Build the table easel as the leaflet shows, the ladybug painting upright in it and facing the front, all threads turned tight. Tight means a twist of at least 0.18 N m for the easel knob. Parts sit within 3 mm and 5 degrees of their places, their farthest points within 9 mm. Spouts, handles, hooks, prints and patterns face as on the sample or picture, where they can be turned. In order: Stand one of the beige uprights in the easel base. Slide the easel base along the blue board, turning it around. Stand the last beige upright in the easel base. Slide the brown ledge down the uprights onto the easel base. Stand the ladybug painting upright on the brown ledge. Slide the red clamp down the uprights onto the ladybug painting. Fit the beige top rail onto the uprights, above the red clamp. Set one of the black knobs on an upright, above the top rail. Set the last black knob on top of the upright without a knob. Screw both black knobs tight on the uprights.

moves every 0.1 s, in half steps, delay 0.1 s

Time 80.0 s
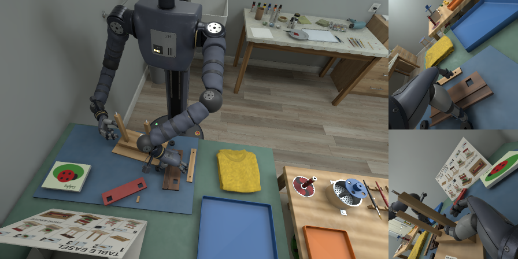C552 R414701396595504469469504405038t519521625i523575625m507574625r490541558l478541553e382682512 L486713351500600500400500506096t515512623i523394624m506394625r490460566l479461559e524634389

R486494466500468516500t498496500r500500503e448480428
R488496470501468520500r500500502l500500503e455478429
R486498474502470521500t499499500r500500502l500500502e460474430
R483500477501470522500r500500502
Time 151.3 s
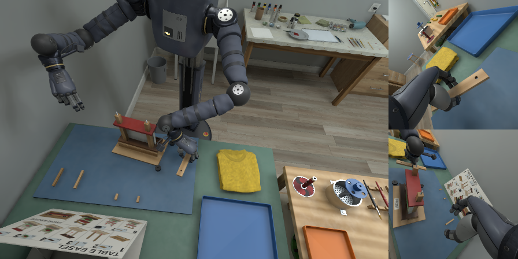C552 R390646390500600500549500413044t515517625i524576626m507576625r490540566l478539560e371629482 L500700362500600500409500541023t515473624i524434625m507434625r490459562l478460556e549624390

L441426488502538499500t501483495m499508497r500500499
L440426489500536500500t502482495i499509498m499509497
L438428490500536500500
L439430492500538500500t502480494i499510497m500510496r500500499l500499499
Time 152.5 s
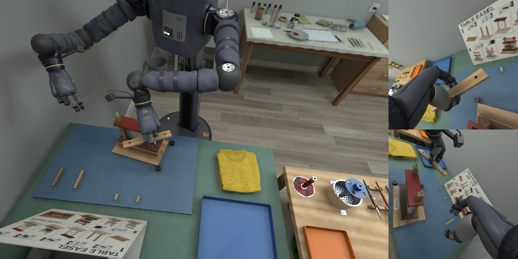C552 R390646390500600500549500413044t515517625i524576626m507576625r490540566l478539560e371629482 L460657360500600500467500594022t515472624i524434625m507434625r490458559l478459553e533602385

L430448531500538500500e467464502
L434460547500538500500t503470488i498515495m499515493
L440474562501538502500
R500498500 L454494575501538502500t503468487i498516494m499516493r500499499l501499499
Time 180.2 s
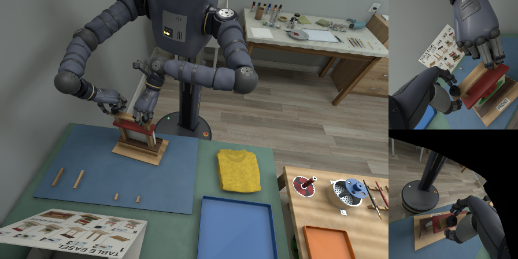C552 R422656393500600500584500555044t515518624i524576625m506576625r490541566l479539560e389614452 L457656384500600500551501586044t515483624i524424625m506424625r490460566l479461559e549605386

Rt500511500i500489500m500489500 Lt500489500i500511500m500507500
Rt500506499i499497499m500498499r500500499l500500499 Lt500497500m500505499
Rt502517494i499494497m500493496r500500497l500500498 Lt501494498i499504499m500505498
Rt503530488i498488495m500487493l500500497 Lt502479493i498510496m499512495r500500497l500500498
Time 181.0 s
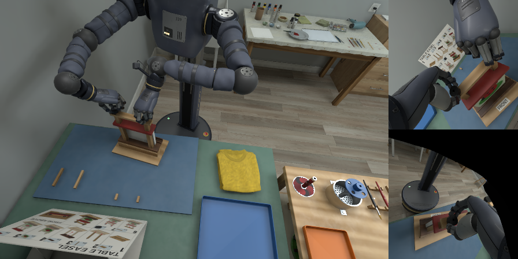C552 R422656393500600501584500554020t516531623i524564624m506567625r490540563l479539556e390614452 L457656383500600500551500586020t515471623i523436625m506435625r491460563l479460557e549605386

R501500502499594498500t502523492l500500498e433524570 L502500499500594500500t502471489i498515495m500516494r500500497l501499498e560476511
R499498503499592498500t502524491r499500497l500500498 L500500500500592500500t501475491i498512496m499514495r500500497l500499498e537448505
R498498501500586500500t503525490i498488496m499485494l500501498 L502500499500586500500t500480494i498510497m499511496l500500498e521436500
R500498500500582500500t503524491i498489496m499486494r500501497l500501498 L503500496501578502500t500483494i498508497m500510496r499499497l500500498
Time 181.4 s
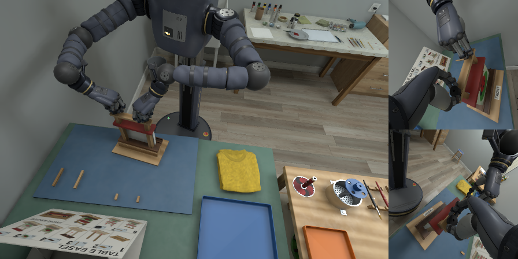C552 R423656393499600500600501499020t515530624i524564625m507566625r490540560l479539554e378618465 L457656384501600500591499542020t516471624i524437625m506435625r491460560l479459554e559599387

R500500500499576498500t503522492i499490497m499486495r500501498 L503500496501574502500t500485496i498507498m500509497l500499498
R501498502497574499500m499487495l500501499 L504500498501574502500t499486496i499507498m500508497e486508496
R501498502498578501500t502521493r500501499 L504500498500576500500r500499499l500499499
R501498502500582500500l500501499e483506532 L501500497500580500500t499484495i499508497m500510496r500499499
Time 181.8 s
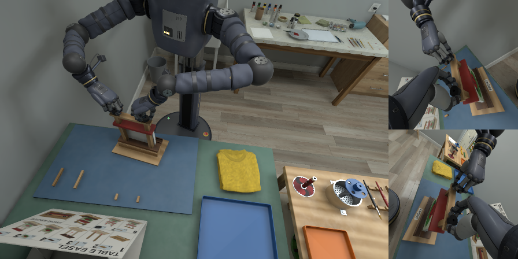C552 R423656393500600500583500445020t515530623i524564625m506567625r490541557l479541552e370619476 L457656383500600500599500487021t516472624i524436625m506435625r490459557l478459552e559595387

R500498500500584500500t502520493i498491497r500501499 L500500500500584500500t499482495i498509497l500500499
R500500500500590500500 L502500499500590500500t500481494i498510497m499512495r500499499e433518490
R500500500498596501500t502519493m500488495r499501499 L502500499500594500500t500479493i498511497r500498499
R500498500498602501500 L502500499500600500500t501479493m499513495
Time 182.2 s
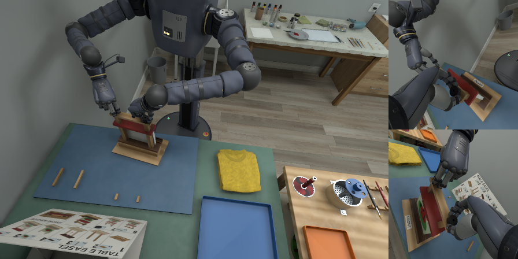C552 R423656393500600501536501407020t515530624i524564625m506567625r490542556l478541551e368621480 L457656383500600500574500432021t515471624i524436625m506435625r490458556l478458551e548601385

R502498499500606500500t501520493 L502500499500606500500e396500501
R502498499500610500500i498490497m499487495 L502500499499610498500
R502498499498600501500t501521492 L502500499499600498500
R500498500499562503500t501518494i499492498m499489496 L503500501499560498500t501480493i499509497m500511495
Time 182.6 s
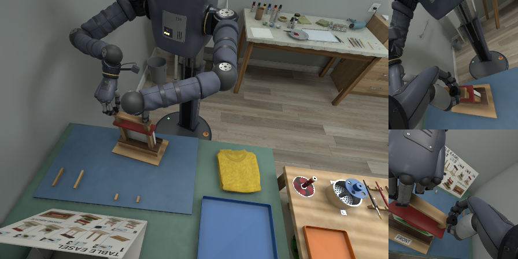C552 R424656393500600500461500408020t516530624i524564625m506566625r490543556l478542551e375625471 L457656382499600500506500400020t515471624i524437625m506435625r490457556l478458551e527601386

R500498500501522502500t501515495i499493498m500490496 Lt500481494m500511496
Rt501514496i499494499m500491497 Lt500482494i499508497
R501498502t501516495i499493498m500490496 L503500501500500500500
Rt501519494i499492498m500489496 Li499507498
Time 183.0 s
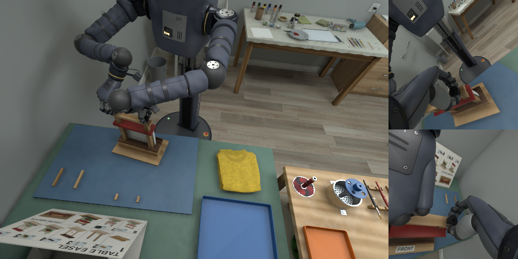C552 R424656393500600500437500422021t515530624i524564625m506566625r490543556l478542551e381626466 L457656383499600500480500402020t514472624i524437625m506435625r490457556l478458551e520601387

Rt501521493i499491497m500489495
Rt501516495i499494498m500491497 Lt501487496i499505498m500508497
R500498500t500504499i499498499m500497499 L502498499t500496499i500502499m500502499
Rt500499500i500501500m500501500 Lt500501500i500499500m500499500
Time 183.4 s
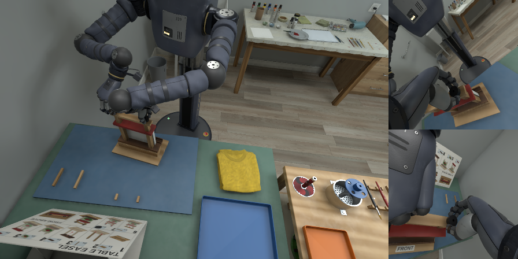C552 R424656393500600500437500422021t515529624i524563625m506566625r490543556l478542551e381626466 L457656383499600500480500402021t514472624i524437625m506435625r490457556l478458551e521602387

Rt500498500i500502500m500502500 Lt500502500i500498500m500498500
R500498500500490500500t500497500i500504500m500504500 L500498500500490500500t500503500i500496500m500497500
R501498502500452500500t500496500i500505500m500505500r500500501 L501498502500452500500t500504500i500495500m500495500e541500492
R499500503502414499500t500491500i500510500m500508500r500499502l500499501 L501500502500414500500t500508500i500490500m500491499r500501502l500501501
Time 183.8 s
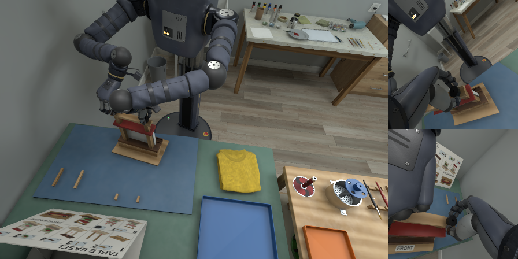C552 R424656393500600500443500418027t516526624i524567625m506569625r490543556l478542551e380626466 L457656382500600500486500401027t514475624i524434625m505432626r490457556l478458551e521602387

R499500503502396499500r500498506l501498505 L501500502500396500500i500491501m501492500r500502506l501502505e599500490
R499500503499392498500r500499504l500499504 L499500503500392500500t501505501r500502504l500502504
R498498501499398498500l501499506 L498498501501396502500r500502506l501502504
R498498501499404498500r501498503e479470520 L500500500501402502500t501501500r500501505l501502503e590486504
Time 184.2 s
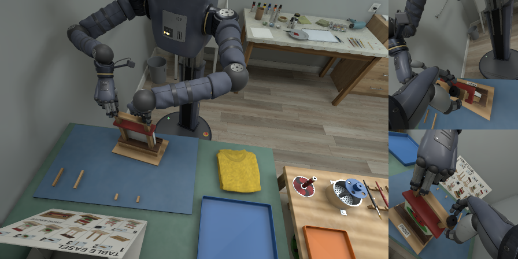C552 R423656394499600501514501401043t515518624i524576625m506576625r490541561l478540555e370622477 L457656382501600499558499418043t514482624i524424626m506423625r490459560l478461555e540601385

R499498498499408498500r501498504l501499504 L501500502501408502500l501501503
R497498499499412498500l500500502 L499498503501412502500e561456508
R500500500499416498500r500500502 L499500503501416502500r500500502
R500500500499424498500 L500498500500422500500r500500501l500499501
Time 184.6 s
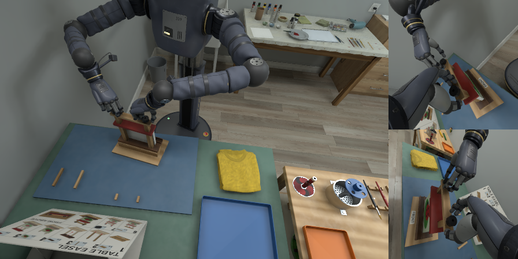C552 R423656394499600501572501431044t515518624i524576625m506576625r491539564l479539559e368618479 L458656383500600500596500472044t515483624i524424626m506423626r490460565l479462558e555596386

R500500500499428498500r499501501 L499500503500430500500
R500500500500430500500 L499500503501432502500e508496502
R499500498500428500500 L499502503500428500500l500500501e506542499
R499500498500424500500 L500500500500422500500
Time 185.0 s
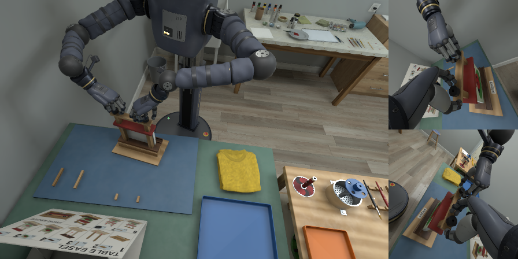C552 R423656394500600500597500477044t515518624i524576625m506576625r490540565l478539559e373618471 L457656383500600500597500524044t515483624i524424626m506423626r490460566l479461559e559590387

R500500500501416502500e549476435 L500498496500412500500e474538494
R500498500501404502500 L496498497498402501500
R500500500500396500500e571460425 L496500500500394500500
R500502500500392500500e573442429 L497500499500392500500e407512491
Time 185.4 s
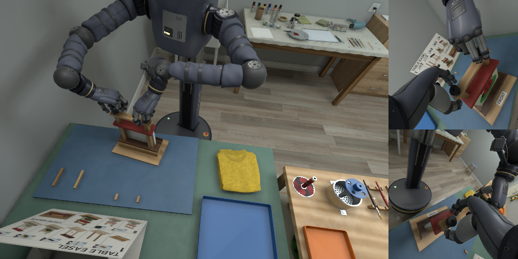C552 R423656394500600500586500550044t515518624i524576625m506576625r490540566l478539559e388612453 L457656383499600501553500584044t515483624i524424626m506423626r490460566l479461560e550600386

R497500499500412500500e560440447 L500500500499412498500
R498498501501454502500 L501498502499452498500
L499500503
hold
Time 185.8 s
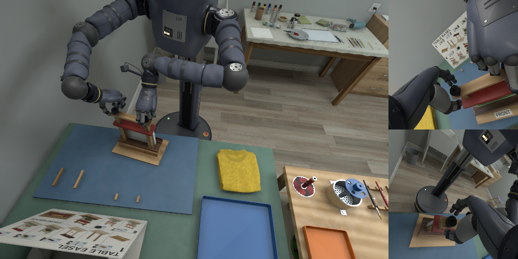C552 R423656393500600501560500580044t515518624i524576625m506576625r490540566l478539559e395604446 L457656383499600500515500599044t515483624i524424626m506423626r490460566l479461560e539601385

R500500500
Rt500507500i499493500m500493500 Lt500493501i499508500m500508500
Rt500511500i499489500m500488500 Lt500488501i499513500m500513500
Rt499511500i500489500m500488500 Lt500488500m500512500
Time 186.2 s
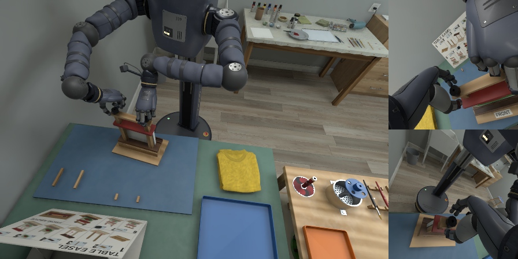C552 R423656393500600501560500580037t516521624i524572625m506573625r490540566l478539559e396604446 L457656383500600500516500599037t515480625i524428626m506427626r490460566l479461560e539601385

Rt500501500i500500501m500499499 Lt500494500m500506500
Rt501512497i499496499m500495498r500501499l501500499 Lt500496499i500503499m500502499
Rt503527490i498489496m499488494r500500497l501500497 Lt501486496i499507498m499506497r500500498l500499498
Rt504536484i498481493m499481492 Lt502477492i499510496m499510495r500500497l501500497
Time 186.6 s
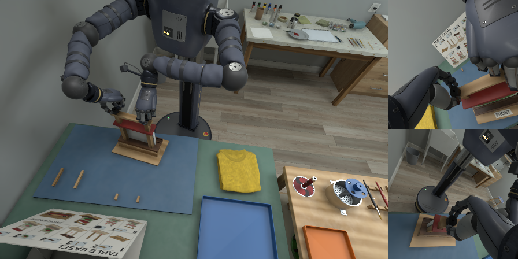C552 R423656394499600501560500580023t516529623i523566625m506567625r490540565l479539559e396604446 L457656383500600500516500599024t515474625i524436626m506435626r490460566l479461560e539601385

Rt503533485i498483494r500500497 Lt502479493i499509497l501499497
R500498500500520500500t502526490i498487496m500484494r500500497l501500498 L500498500500520500500i499510497m500511496r500500497l501499497
R500500500498560501500t501522492i498490497m500486495l501501498 L501498502500562500500t501479493i498511497r500500497
R501500502498594501500t501521493m500487495r500500497l500500498e422512558 L503498501500594500500l500500498e588486507
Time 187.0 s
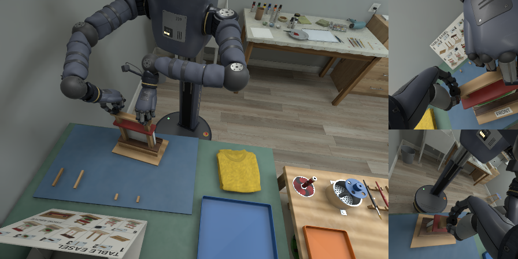C552 R423656393499600501569500573020t516530623i523564624m506566625r490540561l479540556e395605447 L457656383500600501527499596021t516471624i524436625m506435625r490460562l479460556e540601385

R501500502497606499500i499491497r500501497l500500498 L503500501500606500500r500500497l500500498
R501500502499602498500t502523492i499490497m499486495l500500498 L501500502501604502500t500480494l500500498e570478512
R500500500499592498500t502525491i499489497r500501498l500501498 L501500502501592502500t500482494i499510497m500510496r500499497l500499498
R500500500499582498500e445498563 L500500500501582502500t500483495m500509497l500499498e519438506
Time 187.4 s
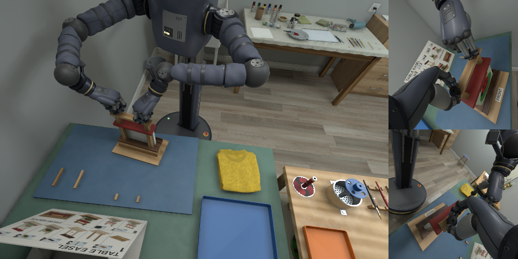C552 R423656393499600500600501500020t515530624i523564624m506566625r490541558l478540553e376608464 L457656383501600500589499546021t516472624i524437625m506435625r490459559l479460553e558596387

R500500500499576498500 L502500499501576502500t499484495i499508498m500508497e499436503
R500500500499570498500t502523492i499491497r500501499l500501499 L501498497500570500500r499499498l500499499
R500500500500568500500t502519493i499492497m500488495 L501500497500568500500t499485496l500499499e489508497
R500500500500570500500t502520493m500487495r500501499l500501499 L501500497501570502500t499486496i499507498m500507497r499499499
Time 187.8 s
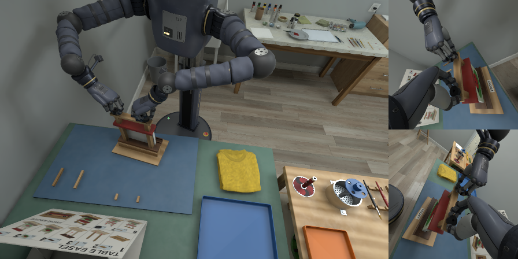C552 R423656393500600500589500455020t515530623i524564625m506566625r490541557l478541552e369606472 L457656383501600500600499501021t516472624i524437626m506435625r490458557l478458551e558589387

R500500500500572500500t501517494i498493498m500489495r500501499 L502500499501574502500r500498499
R501500502500576500500t501516495i499494498m500489496 L501500502500576500500t499487497
R501500502500580500500t501518494i499493498m500488495r499501499e493506513 L498500501500580500500e449526493
R500500500500584500500t501514496i499494499m500490497e503526501 L500500500500584500500
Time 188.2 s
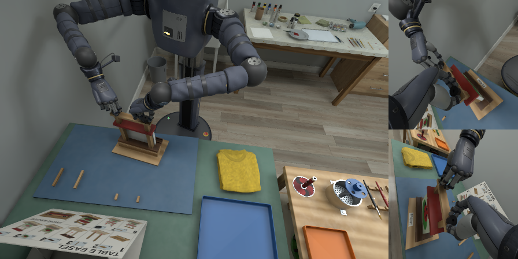C552 R424656393499600500553501415021t515530623i524564625m506566625r490542556l478542551e365602478 L457656383500600500586500449021t515472624i524437626m507435625r490457556l478458551e553596386

R499500498500588500500t501517495i499493498m499489496 L500500500498588501500
R501500497500594500500t502520493i498491497m499487495 L500500500498594501500
R501500497500600500500t502524491i498490497m499486494 L500500500500600500500m500507498e402506503
R501500497498604501500 L500500500499606498500t499488497
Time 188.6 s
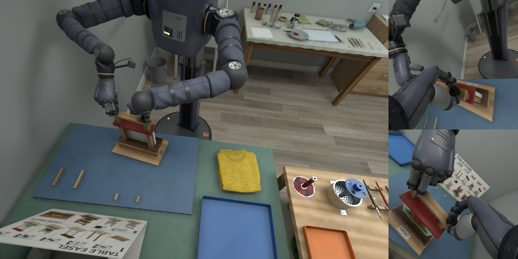C552 R424656393500600501481501402020t515530624i523564625m506566625r489543556l478542551e369607473 L457656383499600500527500404021t515472625i524437625m507435625r490457556l478458551e533600385

R502500499498600501500t503527490i499488497m500484494 L500500500499600498500i499506498
R500498500500566500500 L501498502499564498500e439492510
Lt499489497m499506498
R501500502501504502500t502522492i498491497m499486494
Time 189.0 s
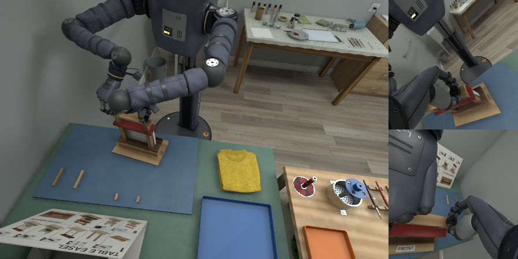C552 R424656393500600500437500422020t515530624i524563625m507566625r489543556l478542551e376609464 L457656383500600500480500402021t515472625i524437625m507435626r490457556l478458551e520599387

Rt501514496i498496498m499491496l500500499 L501500502500500500500i499505499
Rt501512497i499497499m499492497 Lt500488497
Rt501511497
Rt501509498i499497499m499493498 Lt500491498i499504499m500505498
R500498500t500503499i500499499m500498499 L500498500t500497499i500502499m500502499
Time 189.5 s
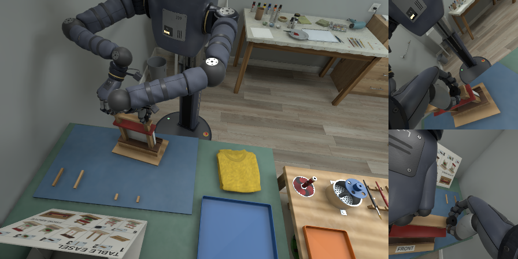C552 R424656393500600500437499422021t515529624i524564625m507566625r489543555l478542550e376609464 L457656383500600500480500402021t515472625i524437626m506435626r490457556l478458551e520599387

Rt500499500i500501500m500501500 Lt500501500i500499500m500499500
Rt500498500i500502500m501502500 Lt500502500i500498500m500498500
R500498500500494500500t500497500i500503500m500503500 L498498501498494501500t500503500i500496500m500496500
R500498500502456499500t500496500i500504500m500504500 L500498500498456501500t500504500i500496500m500496500
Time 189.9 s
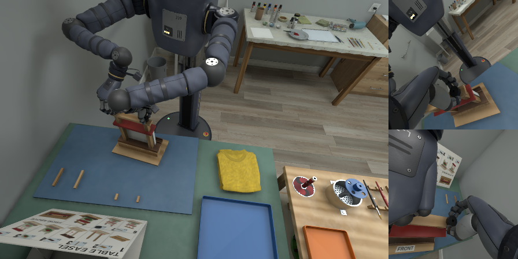C552 R424656393500600500437500422025t515527624i524565625m507567625r489543555l478542550e376609464 L457656383500600500480500402025t515474625i524435626m506433626r490457556l478458551e520599387

R500500500502416499500t500491500i500509500m500509500r500498504l500500503 L501500502500416500500t500509500i500489500m500491500r500502504l500502504e577506488
R499500503500396500500i500509500m500507500r500499504l501499503 L503500501502396499500t500507500l500501503
R499500503499394498500r500498507l501498506e457478559 L502500499501394502500r500502507l501502506e606496495
R499500503499404498500r500499504l502497504e469458539 L503500501501404502500r500501504l500500503
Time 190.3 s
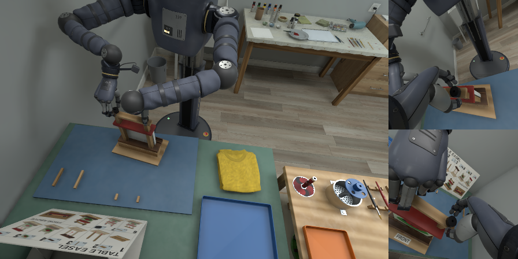C552 R424656393499600501483501401040t515519624i524573625m507575625r490541558l478542552e369607473 L457656383500600500530500404041t515481625i524426626m506425626r490458559l478459553e533600385

R500498500499416498500i500501501r500500502l501499505e483442518 L503498501501416502500r500500504l500500503
R499498498499424498500r500500502l501499504e492448506 L500500500501424502500r500500502l500500502
R497498499499426498500l500500502 L500502500500426500500r500500502
R497500499499426498500r500500502l500500501e501500497 L500500500500426500500r500500502e545462508
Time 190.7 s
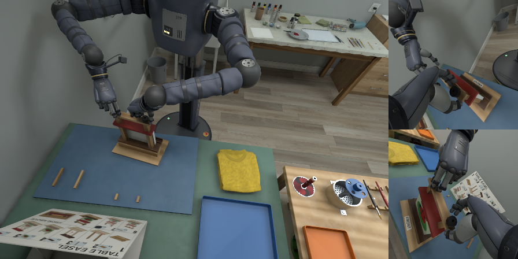C552 R424656393499600501546501411044t515517624i524577626m507576625r490541563l479539558e365597478 L457656383500600500581500442045t515483625i524423626m506424626r490459564l478460557e550597385

R498500501499426498500r500500502 L500500500500426500500l501500501
R498498501500430500500 L500500500500430500500r500501501
R503500501500434500500 L499498503501434502500l500501501
R500502500500436500500 L501500502501436502500l500501501e504480503
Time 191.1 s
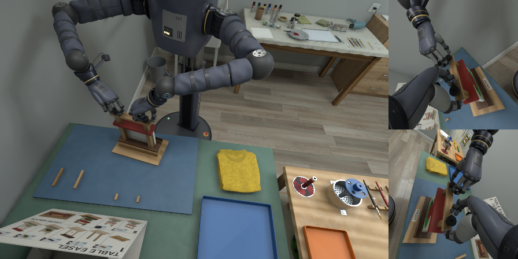C552 R423656393500600500584500446044t515517624i524576626m507576625r490541565l478539559e367600474 L457656383501600499600499491045t515483625i524423626m506424626r490459566l479460559e557588387

R500502500500434500500 L501500502502434499500e506520499
R500500500500428500500 L500502500500428500500e503556496
R500502500500424500500 L499500498498422501500
R499500498500414500500 L498498496500412500500
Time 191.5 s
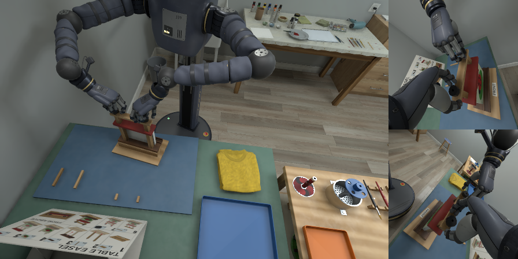C552 R423656394500600500600500493044t515517624i524576626m507576625r490541565l478539559e374603465 L457657384500600500592499539045t515483625i524423626m506424626r490460566l478461560e558591387

R499500498501400502500 L497498499500400500500
R500500500501394502500e587486426 L497500499500392500500e417540490
R500500500501398502500 L497500499500396500500
R500500500501432502500 L500500500499432498500
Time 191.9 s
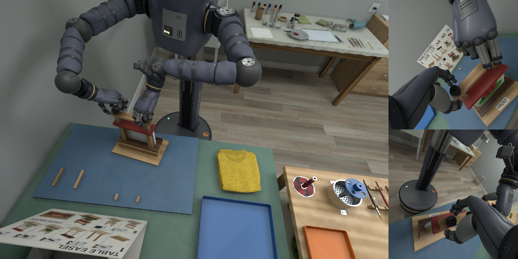C552 R423656393500600500581500559044t515517624i524576626m507576625r490541565l478539559e389603451 L457656383499600501544500590045t515483625i524423626m506424626r490460566l478461560e547598385

R500498500499472503500 L501498502499472498500
L499500503499494498500
hold
hold
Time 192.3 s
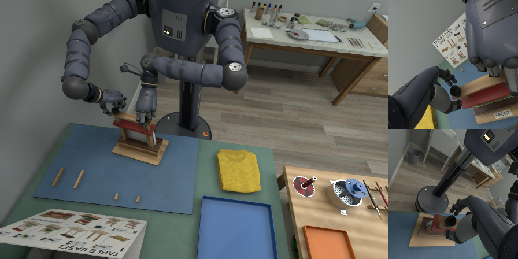C552 R423656393500600500559500581044t515517624i524576626m507576625r490541565l478539559e396602446 L457656383499600500515500599045t515483625i524423626m506424626r490460566l478461560e539601385

hold
Rt500507501i500491500m500492500 Lt500492500i499508500m500508500
Rt500512501i500487500m500488500 Lt500487500i499513500m500513500
Rt500511500i500491500m500488500 Lt500488500i500512500
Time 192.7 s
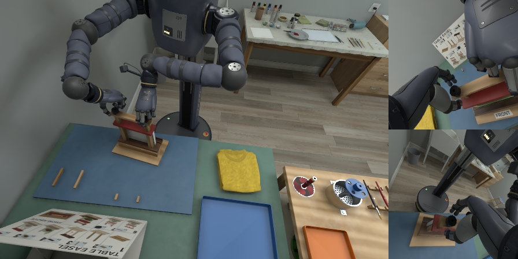C552 R423656393499600500559500581037t515520625i524572626m507572625r490541565l478539559e396602446 L457656383500600500515500599037t515479625i524427626m506427626r490460566l478461560e538601385

Rt500505500i500494500m500494500 Lt501491498i500505499m500505498l500500499
Rt500504499i499496499m500498499 Lt502479493i499510496m500509495r500500497l501500497
Rt501515496i499492498m499494497r500500498l500500498 Lt503471489i498513495m500513494
Rt502523493i498490497m499491496r500500497l501500497 Lt503470488i498515495m499515494r500500497l501499497
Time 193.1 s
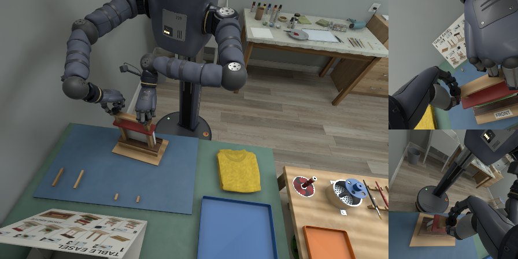C552 R423656393499600500559500581024t515526625i524564626m507565626r490541565l478539559e396601446 L457656383500600500515500599022t515472624i524434625m506434625r490460565l479461559e538601385

Rt502516495i499493497m499494497 Lt503468486i497516494m499516493r500500497l501499497
R500500500500520500500i499492498m500492498r500500497l501501497 L501500502500520500500t503469487i497516495r500500497
R500500500500562500500t501514496m500493498r500500497e450504534 L500500500500562500500t503472488m500515494r500500497l500500498e556486504
R498500501499594498500l500501498 L502500499500594500500t502474489i498515495m500514494r500500497l500500498
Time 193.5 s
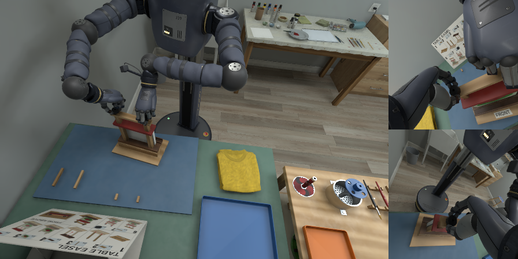C552 R423656393499600500563500577021t515528624i524564625m506565625r490540562l479539556e395602447 L457657383500600500521500598020t515470624i524435625m505435625r490460561l479460555e540601385

R499500503499606498500t502517496i499491498m500492497r500501497l500500498 L503498501500606500500t502475491i498514496m500513495l500500498
R499500503500604500500t502517495l500500498e418504576 L501498502500604500500t501477492i498513496m500512495r500499498l500499498e573480513
R500500500500592500500i498492497m500491497r500501497l500501498 L500500500501592502500t501478492e548468508
R500500500497582499500t503515496i498493498m499493498l500501498 L502500499501582502500t501479493i498512497m501511496l500499499
